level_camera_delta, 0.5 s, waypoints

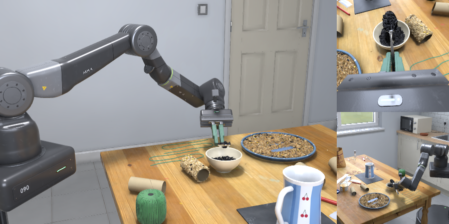R 164 472 1196, 2 61 -79, -100 -1 -3, 9. Camera 534, -1 29 96, 100 2 0

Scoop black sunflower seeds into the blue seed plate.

R500500500499500500491
